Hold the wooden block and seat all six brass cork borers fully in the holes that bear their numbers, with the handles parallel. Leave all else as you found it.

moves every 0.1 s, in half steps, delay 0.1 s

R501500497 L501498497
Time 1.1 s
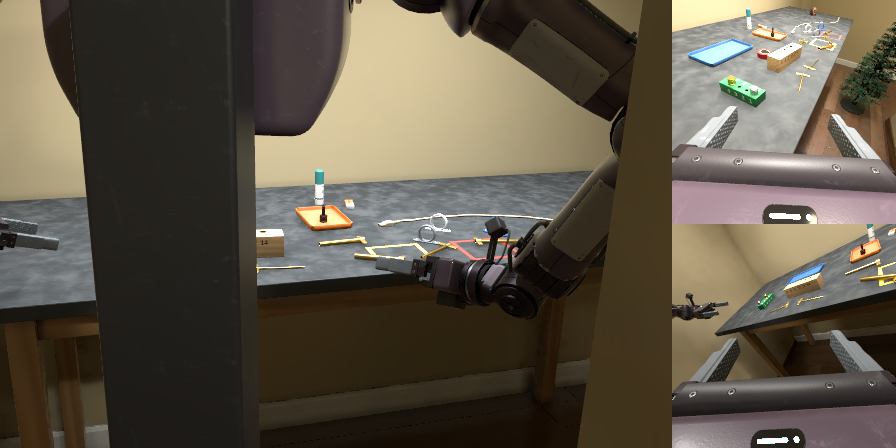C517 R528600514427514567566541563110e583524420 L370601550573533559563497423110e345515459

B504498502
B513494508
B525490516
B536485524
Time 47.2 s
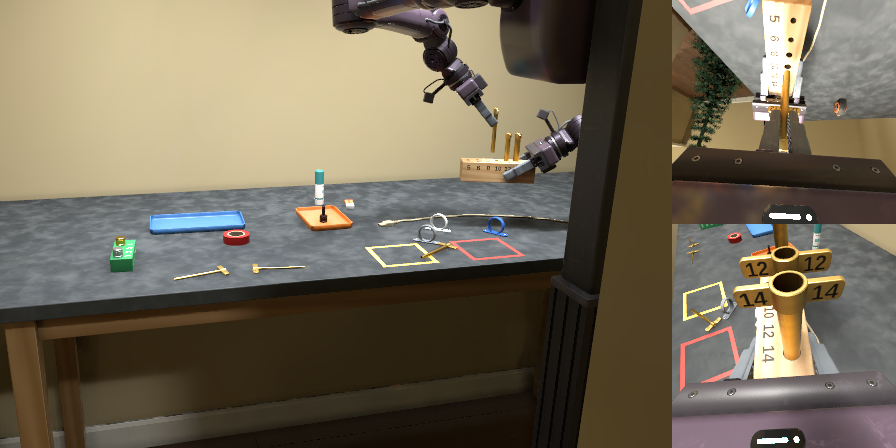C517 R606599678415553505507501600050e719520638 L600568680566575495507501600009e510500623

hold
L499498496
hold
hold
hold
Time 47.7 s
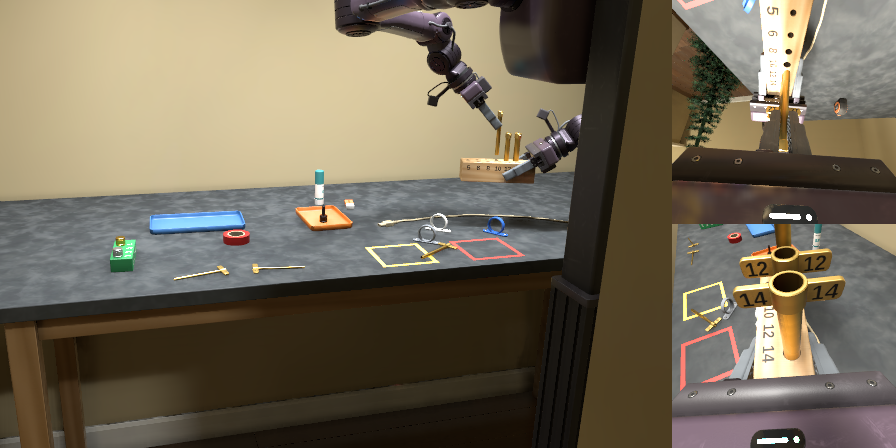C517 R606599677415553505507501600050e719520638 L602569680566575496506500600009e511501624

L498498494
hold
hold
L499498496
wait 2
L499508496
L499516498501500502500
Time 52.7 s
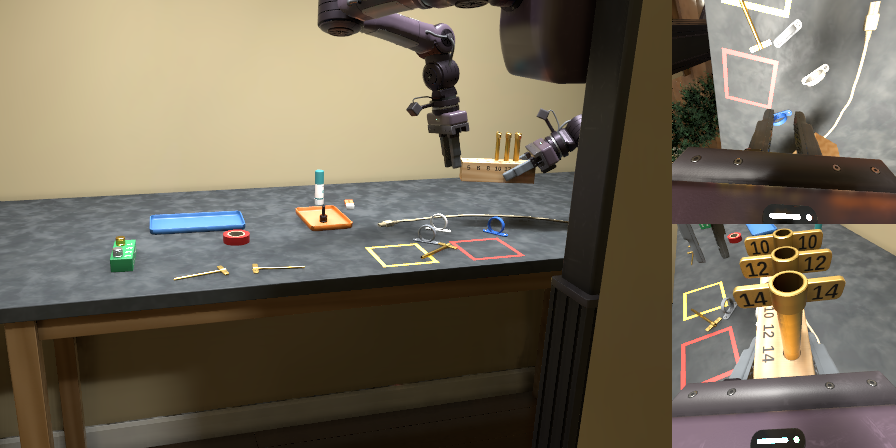C517 R606599677415553505507501600050e719520638 L570591652515599492459514590024e503500616

L470566411483470544500e554492554
L472572415482468546500e575510560
L474576422482466546500e591526558
L482576441485472539500e585542541
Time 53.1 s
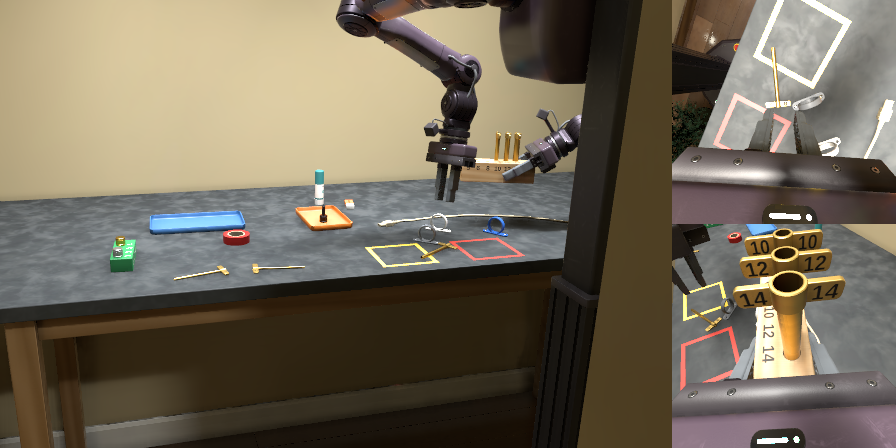C517 R606599677415553505507501600050e719520638 L563607633485596478435507575024e514500626

L488574458488480527500e568554520
L494560477494490515500
L497542491
L499522496
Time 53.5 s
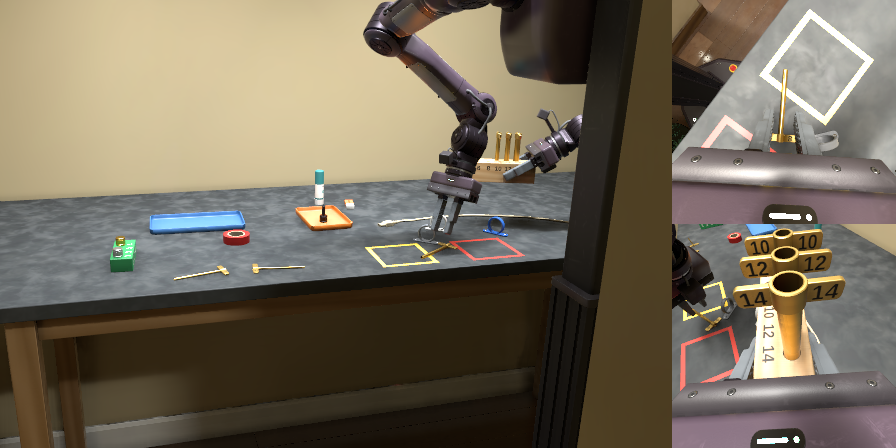C517 R606599678415553505507501600050e719520638 L562622626471590469425499566024e528510632

hold
hold
L499498498
hold
hold
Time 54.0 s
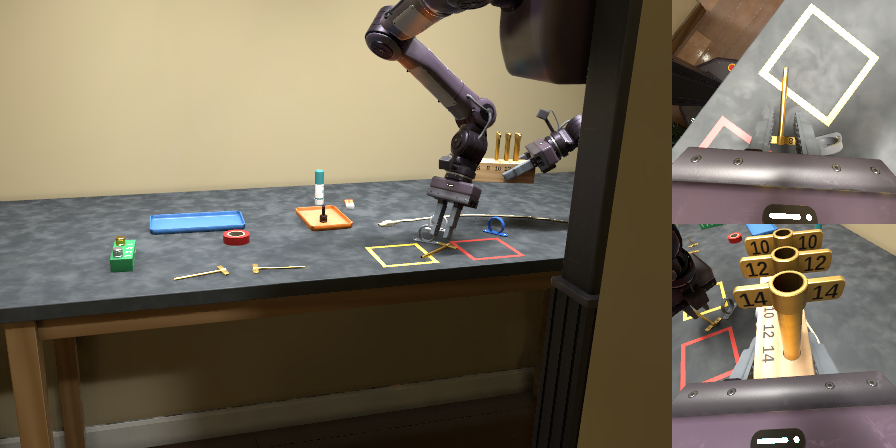C517 R606599677415553505507501600050e719520638 L561624626471591469425499567024e529512631

hold
L497500499
hold
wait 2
L501510496
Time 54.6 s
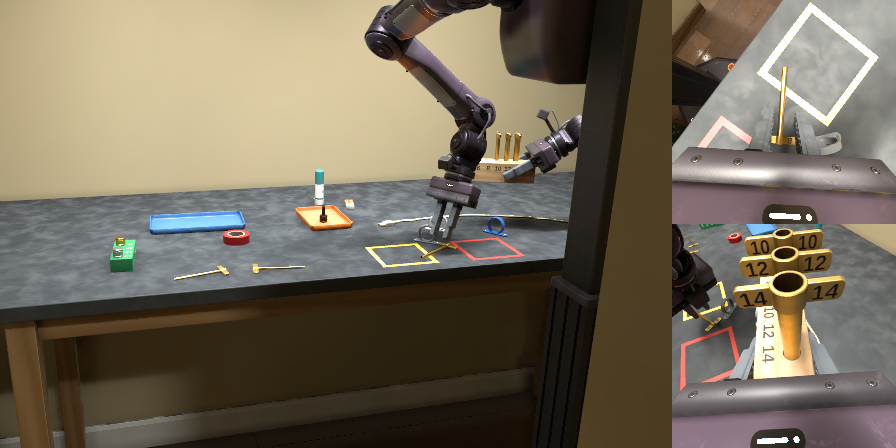C517 R606599677415553505507501600050e719520638 L561624626471591469425499567024e529512631

L501522496499498498500
L500524494
L498522494500500500500
L499520496
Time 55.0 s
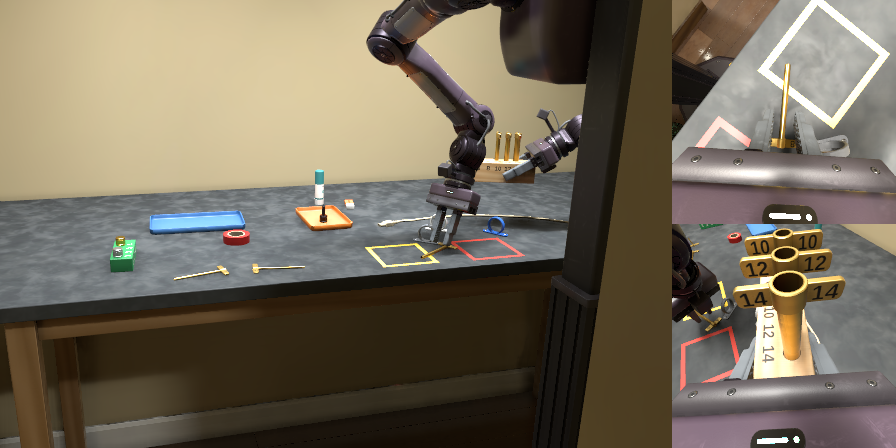C517 R606599677415553505507501600050e719520638 L562628626472591468425500566024e530514631

L499518496
L499510496
hold
hold
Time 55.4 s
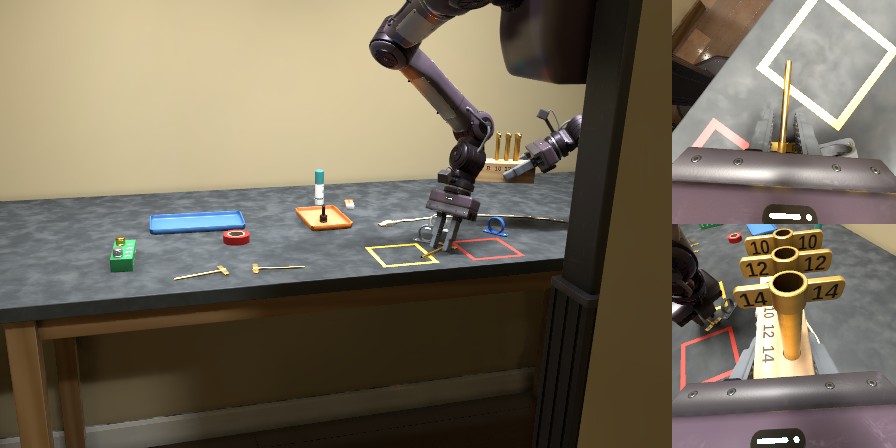C517 R606599677415553505507501600050e719520638 L562631626472591468425500566024e532516630

L499500496500500500476
hold
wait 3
L499500496
hold
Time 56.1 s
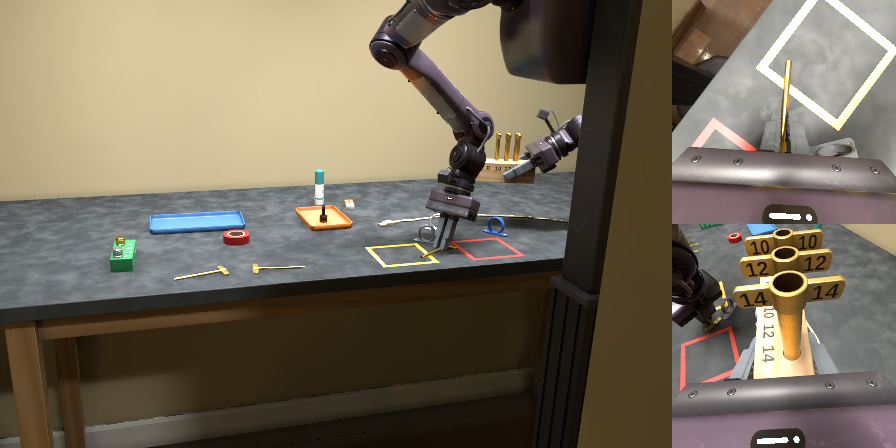C517 R606599677415553505507501600050e719520638 L562631626472591468425500566007e532517630

hold
L497476492
L497450486501502497500
L499428477506508485500e436446492
L499414473511514471500e403428473
